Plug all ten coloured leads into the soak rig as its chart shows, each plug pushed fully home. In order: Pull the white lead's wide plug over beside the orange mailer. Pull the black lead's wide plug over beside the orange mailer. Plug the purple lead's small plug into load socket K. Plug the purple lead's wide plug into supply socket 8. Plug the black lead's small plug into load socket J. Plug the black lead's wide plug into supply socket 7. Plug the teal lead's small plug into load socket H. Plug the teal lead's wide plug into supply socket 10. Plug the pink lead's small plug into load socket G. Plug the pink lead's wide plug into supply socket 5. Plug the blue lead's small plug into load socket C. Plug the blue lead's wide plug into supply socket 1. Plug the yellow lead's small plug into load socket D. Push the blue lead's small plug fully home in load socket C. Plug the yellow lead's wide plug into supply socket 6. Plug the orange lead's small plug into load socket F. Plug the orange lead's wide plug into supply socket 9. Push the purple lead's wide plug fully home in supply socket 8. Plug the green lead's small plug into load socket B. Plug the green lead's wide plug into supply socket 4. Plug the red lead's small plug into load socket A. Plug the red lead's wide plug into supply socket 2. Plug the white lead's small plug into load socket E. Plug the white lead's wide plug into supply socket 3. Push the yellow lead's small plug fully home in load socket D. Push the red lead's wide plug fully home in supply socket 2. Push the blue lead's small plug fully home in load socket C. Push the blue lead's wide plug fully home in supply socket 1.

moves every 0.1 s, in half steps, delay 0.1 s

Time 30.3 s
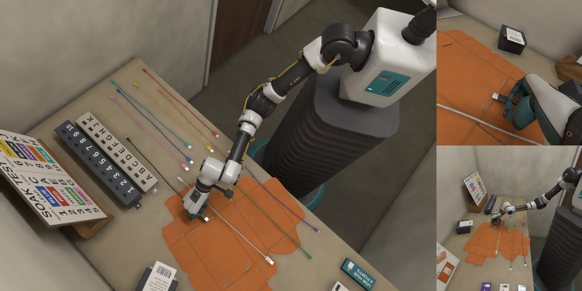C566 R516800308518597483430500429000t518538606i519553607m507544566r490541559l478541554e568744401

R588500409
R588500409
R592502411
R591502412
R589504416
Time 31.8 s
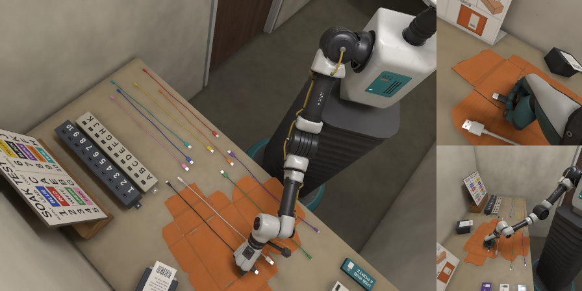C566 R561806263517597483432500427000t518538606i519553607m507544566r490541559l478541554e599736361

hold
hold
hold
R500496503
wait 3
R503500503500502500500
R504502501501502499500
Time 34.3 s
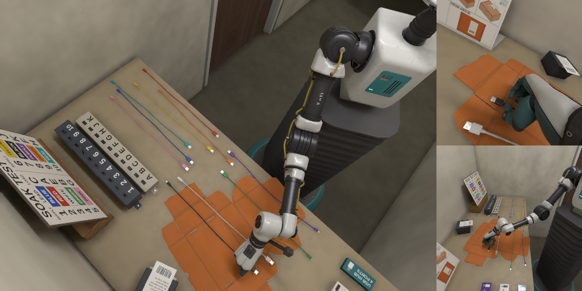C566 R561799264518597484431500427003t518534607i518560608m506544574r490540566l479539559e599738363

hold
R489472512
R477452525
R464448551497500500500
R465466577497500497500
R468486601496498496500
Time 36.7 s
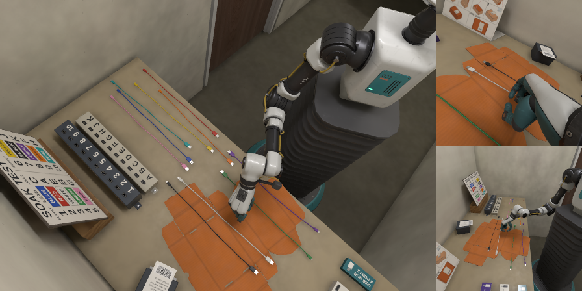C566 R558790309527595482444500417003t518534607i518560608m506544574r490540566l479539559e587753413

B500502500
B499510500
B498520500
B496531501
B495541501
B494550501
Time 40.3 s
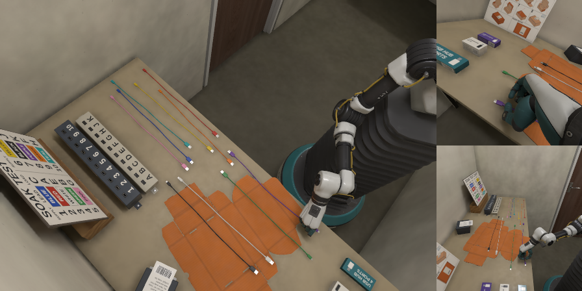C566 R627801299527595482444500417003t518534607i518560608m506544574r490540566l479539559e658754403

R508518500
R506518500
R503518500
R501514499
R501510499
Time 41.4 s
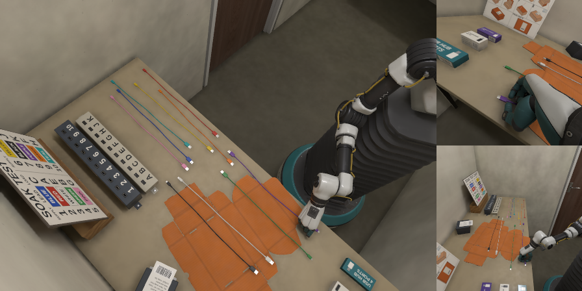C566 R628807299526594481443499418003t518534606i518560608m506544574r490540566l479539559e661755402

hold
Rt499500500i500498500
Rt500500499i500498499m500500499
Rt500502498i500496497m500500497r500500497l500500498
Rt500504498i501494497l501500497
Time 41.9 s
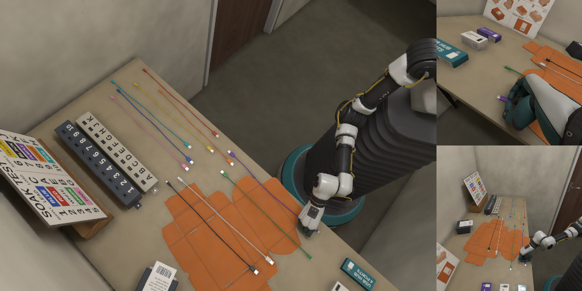C566 R627807299526594481443499418000t518536606i519556608m506544574r490540566l479539559e661755402

R503498503t500505498m500500497r500500497
R503492503m500500497r500500497l501501497
R503484503t500506497m500500497r500500497
R503476500t500504498i500496498m500500497l500500498
R501464499t500502499i500497498m500500497r500500497l500500498
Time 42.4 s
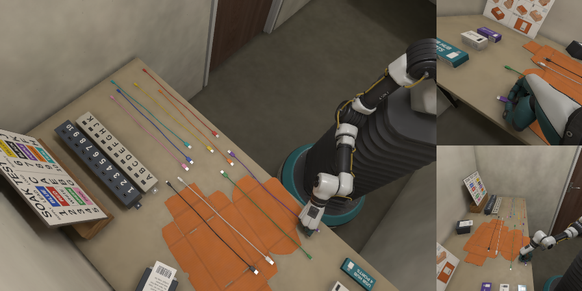C566 R628807299527595481443500418000t518536606i519556608m507544569r490540561l479540555e661755402

R501456499m500500497r500501498l500501498
R501446499l500501499
R503444500r500502500
R503452500t500502500i500498500m500500501r500501500l500500501
R503464500t500502500i500498500m500500501
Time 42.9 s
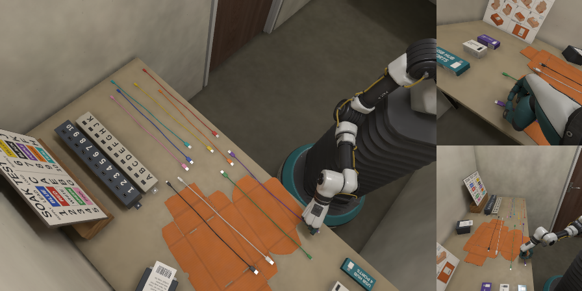C566 R628797299526595481443500418000t518537605i519553606m507544565r490541559l478541553e659754403

R501478499t500503501i500498501m499500509r500498507l501498506
Rt500503501
Rt500503501i500499501r500499506
Rt500499500i500499500m500500502l500500502
R503502500t500500499i500499499
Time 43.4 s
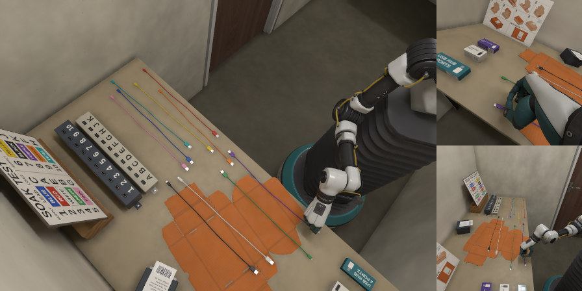C566 R628792299527595481443500418000t517540607i519553608m506543574r490540566l479539559e658754403

R501518499t500498499i500501499
R503532497t500496500i499506500
R503540497t500494500i499508500
R504534498
R504520498
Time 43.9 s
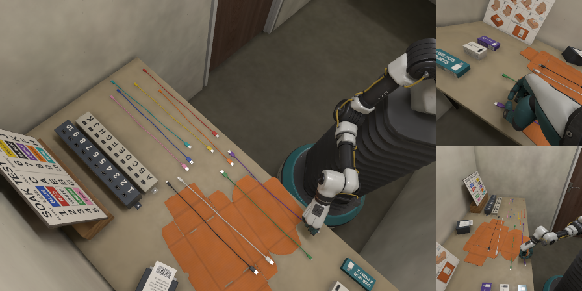C566 R628798299527595481443500418000t517536606i518557608m506543574r490540566l479539560e659754402

hold
hold
R501498501
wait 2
R500506500
R500514500
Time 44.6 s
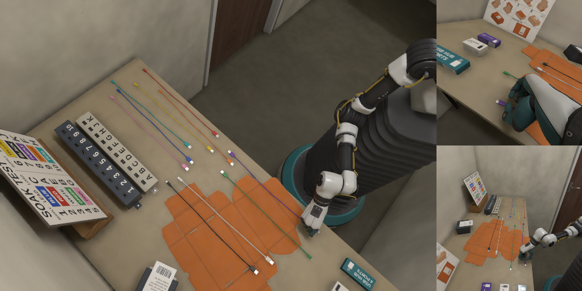C566 R628800299527595481443500418004t517533606i518560608m506543574r490540566l479539560e660755402

R499520501
R501518501
R501518501
R501518501
R500514500
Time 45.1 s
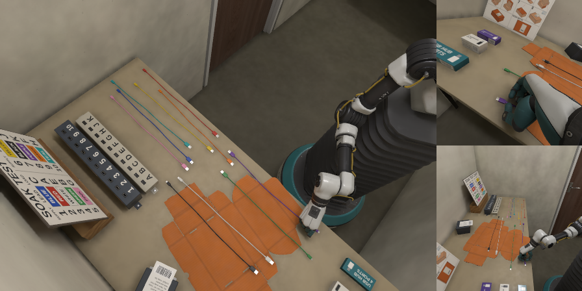C566 R628805299527595481443500418004t517533606i518560608m506543574r490540566l479539560e660755402

R501512499
R503508500
R503506500
Rt500500501
hold
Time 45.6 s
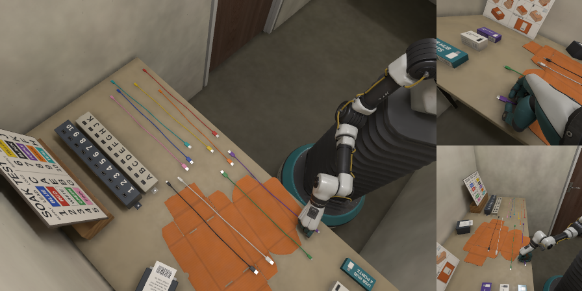C566 R627807299527594481443499418004t517533606i518560607m506543574r490540566l479539560e661755401

Rt500504501i500496501
hold
Ri501495500
Rt500502500i501495500
Ri501495500
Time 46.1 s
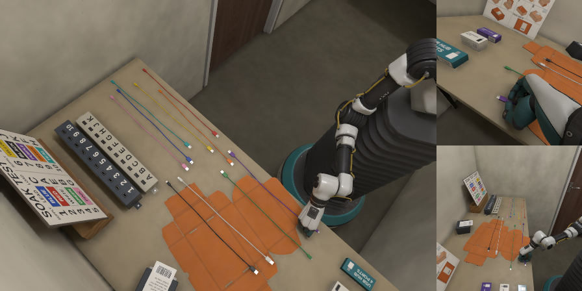C566 R627807299526594481443499418000t518537606i519557608m506543574r490540566l479539560e661755401

Ri500495500
Rt500497500i499500500
Rt500501499i500498499r500500499l500500499
Rt500503499i501496498m500500497r500500497l500500498
R503498503l501500497
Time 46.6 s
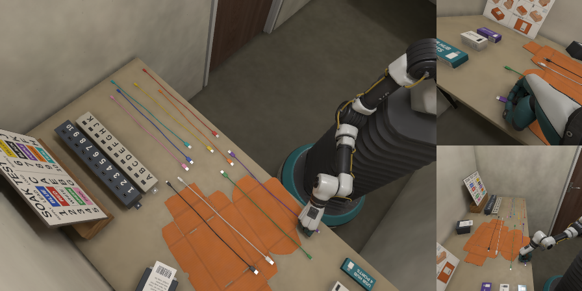C566 R627808299526594481443499418000t518537605i519553607m506543574r490540566l479539560e661755401

R503492503m500500497r500500497
R501484501t500504498m500500497r500500497l501500497
R501474499t500504498i500496498m500500497r500500497
R501464499t500503499i500498499m500500497r500500497l500500498
R503456500m500500497r500501498l500501499
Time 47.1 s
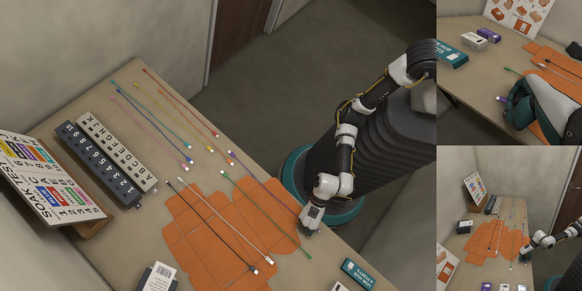C566 R627806299527595481443500418000t518537606i519552608m506543569r490540561l479539555e660755402

R501448501m500501498
R501444501r499502499
R503452500
R503462500
R501478499
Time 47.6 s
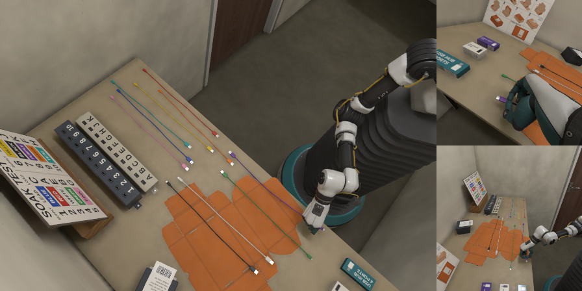C566 R627795299526595481443500418000t518537606i519552608m506544566r490542559l479540554e658754403

hold
hold
hold
R492472503500502500500
R480444506
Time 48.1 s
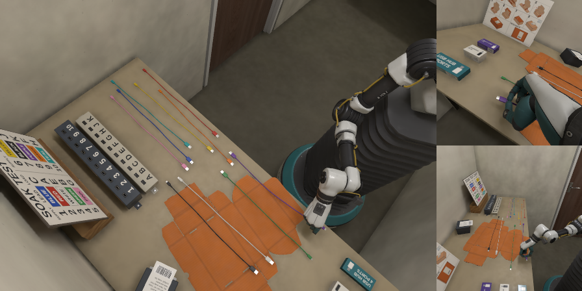C566 R627792299527595481443500418000t518537606i519552608m506544566r490542559l479540554e658754403

R472418510
R472412512
R478414515
R486424515
R496450510
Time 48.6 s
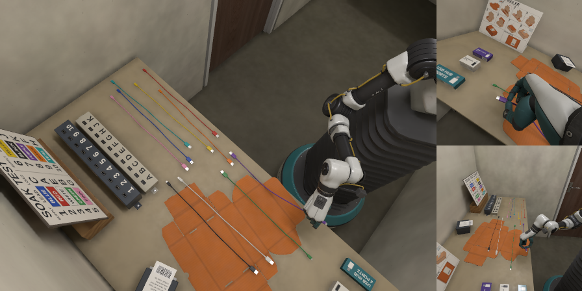C566 R621775302526595481442500419000t518537606i519552608m506544566r490542559l479540554e647750405

R500476503
R503492500500498500500
hold
hold
B501498497
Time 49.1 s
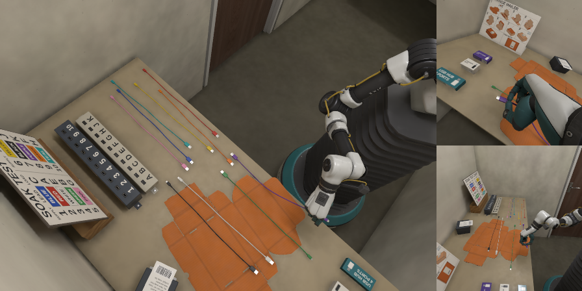C566 R621770303527595481443500418000t518537606i519552608m506544566r490542559l479540554e642748407

B502493487
B504485472
B507476457
R494500500 B509469445
B510463435
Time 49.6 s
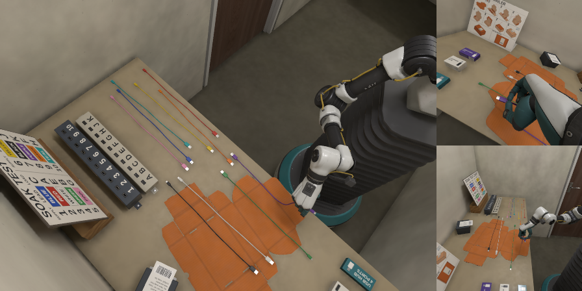C566 R606770312524595479435500424000t518537606i519552608m506544566r490542559l479540554e637748412

B511459428
B511456422
B511456421
B510457424
B510461431
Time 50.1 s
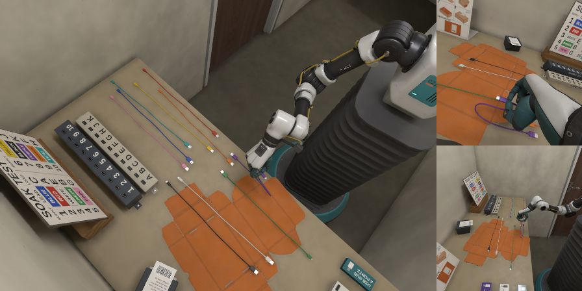C566 R564771346519595473418500443000t518537606i519552608m506544566r490542559l479540554e622748434

B509466440
B508473451
R507496496502500501500 B505480464
R505496497 B503489479
B501495493
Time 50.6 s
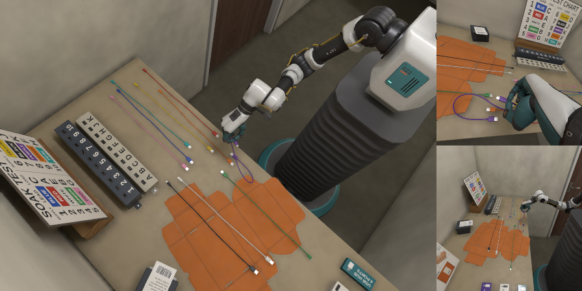C566 R543771376514595470409500459000t518537606i519552608m506544566r490542559l479540554e615749453

B500496500
B500492501
B501487501
B501481500
B500476501
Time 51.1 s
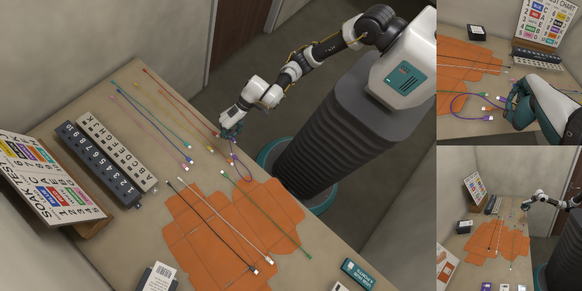C566 R540770379513595471409500459000t518537606i519552608m506544566r490542559l479540554e612748457

B500471500
B500467501
B500463500
B500460501
B501456500
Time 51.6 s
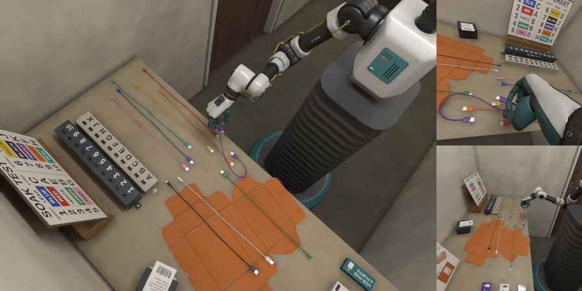C566 R528770390513595471409500459000t518538606i519552608m506544566r490542559l479540554e601748467

B501453501
B501451500
B500449501
B500447501
B501445501
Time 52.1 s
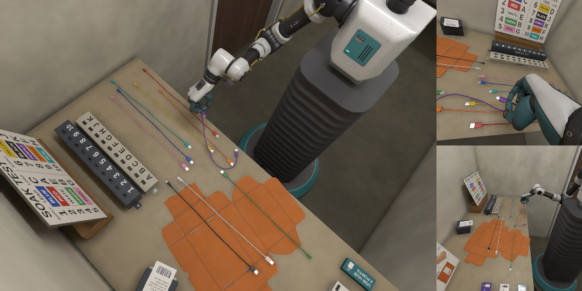C566 R510771407513595471409500459000t518538606i519552608m506544566r490542559l479540554e583748483

B501445500
B501444500
B500444501
B500446501
B500447501
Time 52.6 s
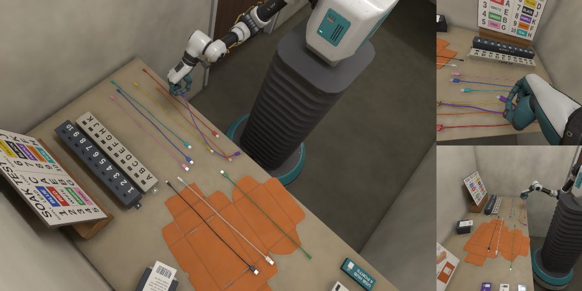C566 R489771426513595471409500459000t518538606i519552608m506544566r490542559l479540554e562748502

B501449500
B501451500
B501453501
B500456501
B500460501
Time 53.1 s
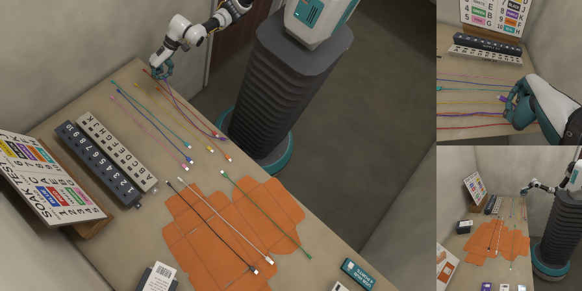C566 R470770443513595471409500458000t518538606i519552608m506544566r490542559l479540554e543748520

B500464500
B501468500
B501472500
B500476501
B500481500
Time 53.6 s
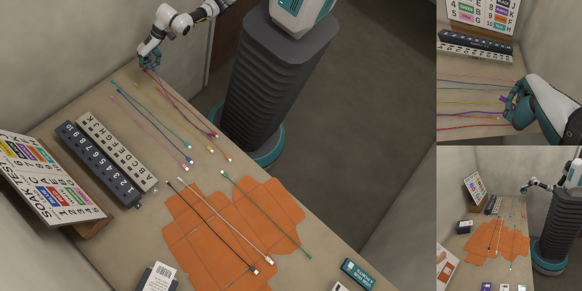C566 R458770454513595471409500458000t518538606i519552608m506544566r490542559l479540554e530749532

B500486500
B500491500
hold
hold
hold
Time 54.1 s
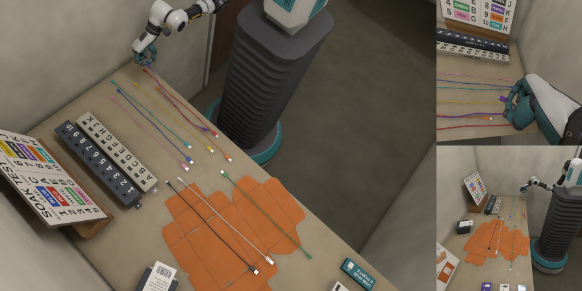C566 R454770458514595471409500458000t518538606i519552608m506544566r490542559l479540554e525749536

B502500500
B509500500
B518500500
B528500500
B537501500
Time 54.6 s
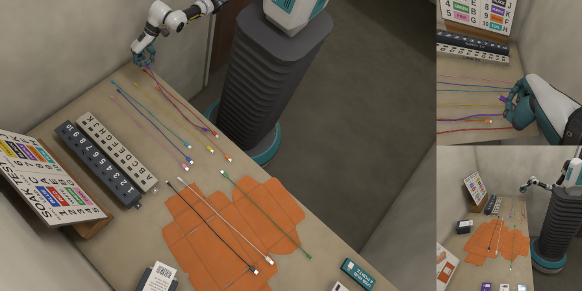C566 R452770455513595471409500458000t518538606i519552608m506544566r490542559l479540554e523748534

B544501500
B548501500
B549501501
B549501501
B547501500
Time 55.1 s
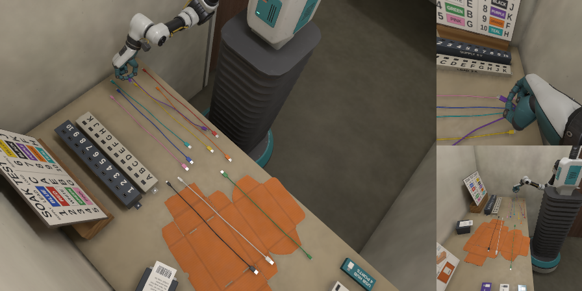C566 R435771437514595471409500458000t518538606i519552608m506544566r490542559l479540554e508748518

B541501500
B535501500
B527500500
B518500500
hold
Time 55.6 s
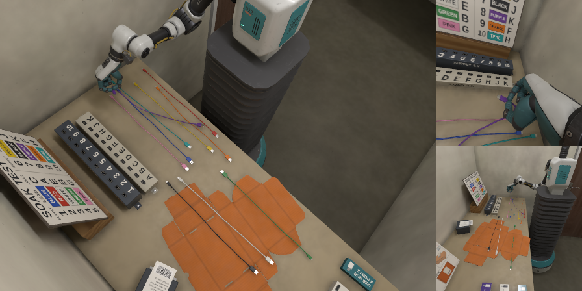C566 R423771423514595471409500458000t518538606i519552608m506544566r490542559l479540554e495748503

hold
hold
B500500500
hold
hold
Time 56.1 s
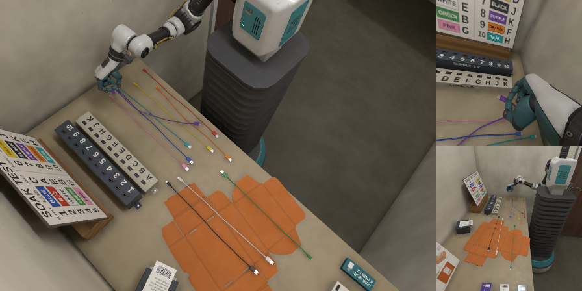C566 R423770423513595471409500458000t518538606i519552608m506544566r490542559l479540554e493748502

hold
hold
hold
hold
R502502498505486505500t500503499i501496498l500501499
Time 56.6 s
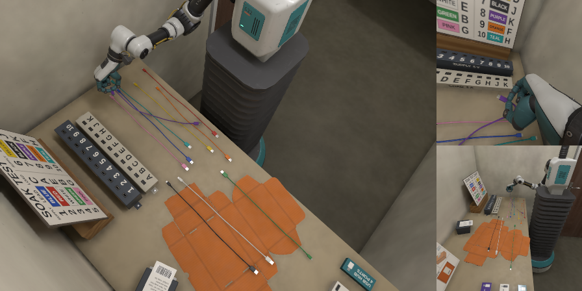C566 R422770422514595471409500458000t518538606i519552608m506544566r490542559l479540554e493748501

R501506496510472512500m500500499r500500499
R499508494513464517500
R499508494511462517500t500504498l500500499
R501508494511462517500m500500499r500501499
R499508496511462517500
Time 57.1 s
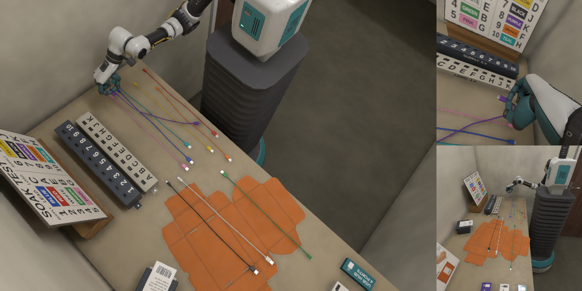C566 R422773422510598481421495438000t518538606i519552608m506544566r490542558l478541553e492748501

R499506496510464519500
R497506495508464518500
R497506495508464518500
R495506495508464518500
R495504495508464520500
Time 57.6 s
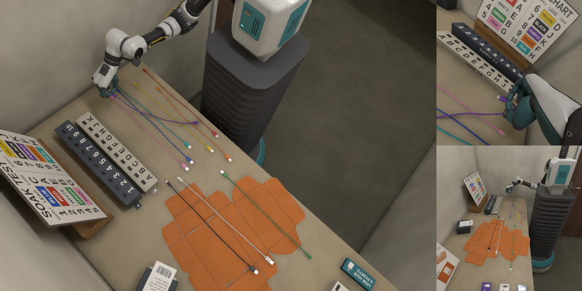C566 R421775422500599490444491418000t518538606i519552608m506544565r490543558l478541553e490747501

R495504495505464522500
R495504495505464522500
R493502494505464522500
R493502494505464522500
R491502494505464524500
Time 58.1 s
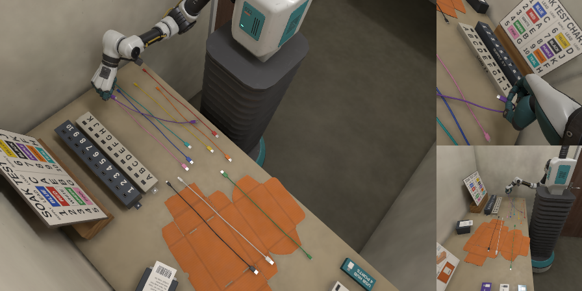C566 R419776421485599493472489405000t518538606i519552608m506544565r490543558l478541553e488746500

R491502494505464524500
R491500494503466523500
R491500494503466525500
R490500492503466525500i500495497
R490498492503466525500i500496497
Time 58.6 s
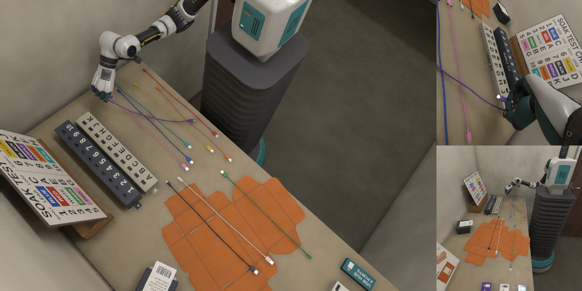C566 R415777420469594489502489401000t518538606i519552608m506544565r490543558l478541553e486745501

R488496491503468525500
R488496491500468527500
R488496489500468529500
R488496489500468529500
R488496489500468529500
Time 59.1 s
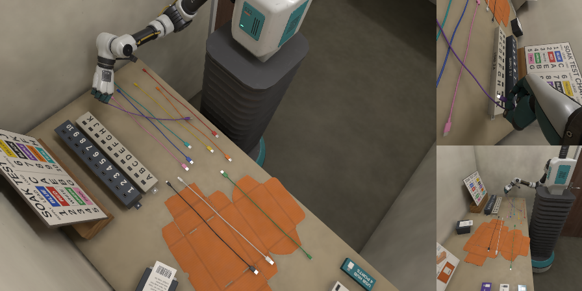C566 R411777417453586480530494405000t518538606i519552608m506544565r490543558l478541553e484744500

R486494489500470529500
R484494488499470531500
R483492486499470531500
R483494486499470531500
R481494484497472532500
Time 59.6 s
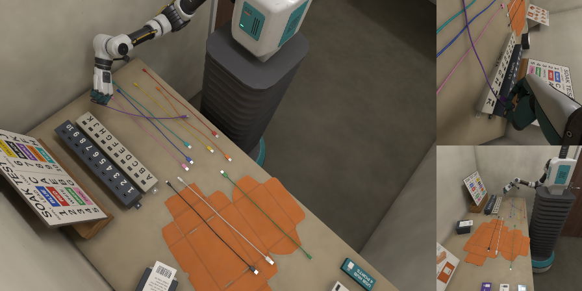C566 R407776414441573466553504415000t518538606i519552608m506544565r490543558l478541553e482743499

R477494483497474532500
R472496477497474532500
R465500472497476532500
R456514457498482526500
R449528446498488516500
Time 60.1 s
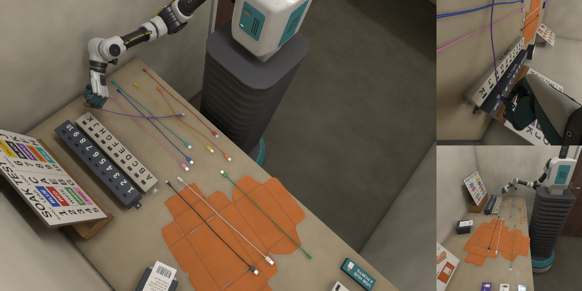C566 R400775408432556452566518427000t518538606i519552608m506544565r490543558l478541553e480743495

R453542443500492508500
R466550451
R481550467
R490540479500500500500m500500501r500499501l501500501
R498524491m500500502
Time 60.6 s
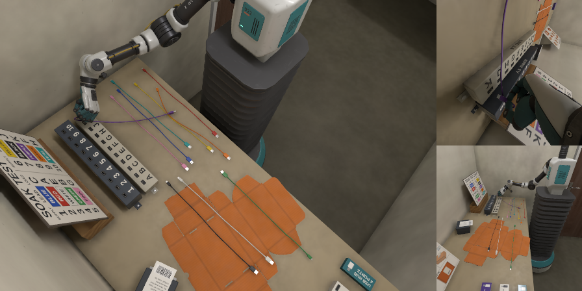C566 R390786397432552448569521431000t518538606i519552608m506544565r490543558l478541553e474740477

hold
Ri501496498m500500501
Rm500500499r500500499l500500499
Rr500501499
hold
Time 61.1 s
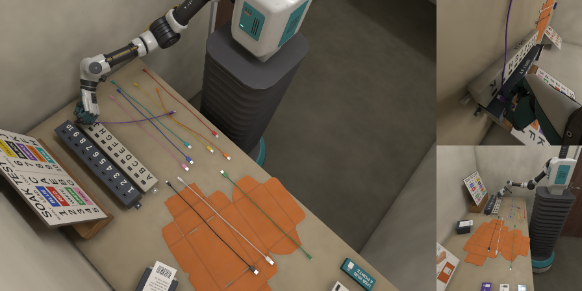C566 R390788397432552448569521431000t518538606i519552608m506544566r490542558l479541553e474739474

hold
hold
hold
R504494501
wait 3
R504500499499508506500
R506506499497518512500
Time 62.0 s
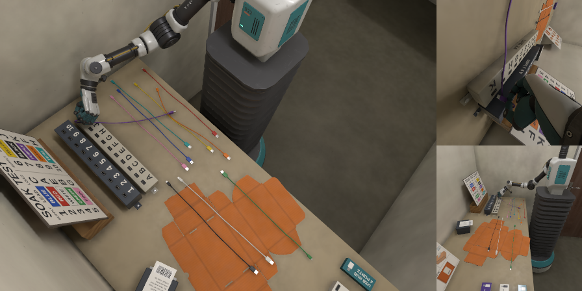C566 R390788397432552448569521431000t518538606i519552608m506544565r490542558l478541553e474739474

R511510498497524516500
R511508498497524516500m500501499r500500499l500501499
R507504497497516512500
R503504495m500500499
R499500494
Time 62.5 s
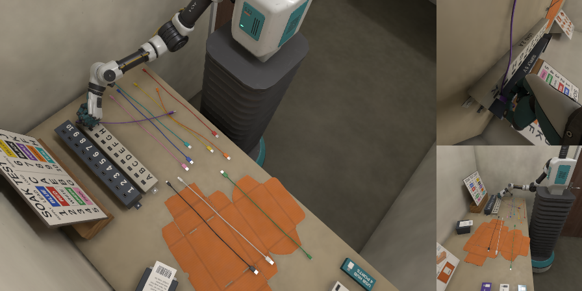C566 R391790397421544458555525421000t518538606i519552608m506545565r490542557l478541552e482745475

R501502494
R501500494498500500500
R503500495497500497500
hold
hold
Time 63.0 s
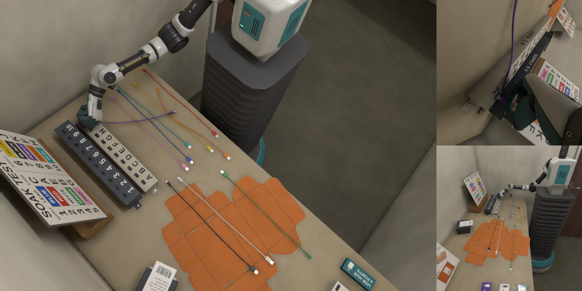C566 R390791395420543458555524420000t517538606i519552608m506544564r490542557l478542552e482744473

hold
R508496502492498507500
R511496505485496513500
R511496507483496513500
R509496506487498505500t501505498i501495497
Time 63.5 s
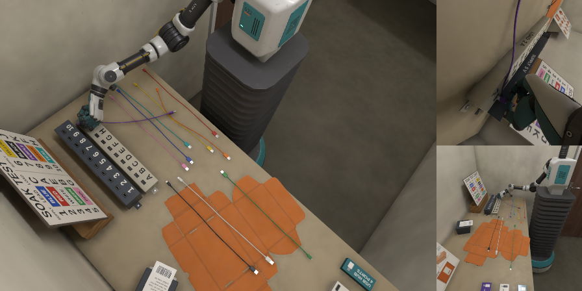C566 R391791395419537455555522419000t517538606i519552608m506544564r490542557l478542552e482745475

R505498505491494496500t502506497i501494496m500500499
R503500507490490488500t502507497i501493496r500501499
R500500508489492483500t502508496i501492495m500501499l500500499
R500500510488498481500t502509495
R504502511485496484500t502510495i502491494
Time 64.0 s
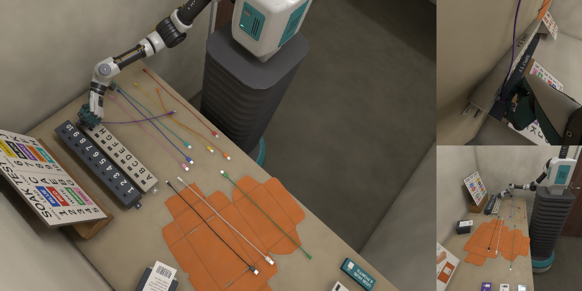C566 R392791396424538448560511420000t517538607i520552608m506545563r490543556l478542551e479743479

R505504515482492488500i501491494
R505504513487492493500
hold
hold
hold
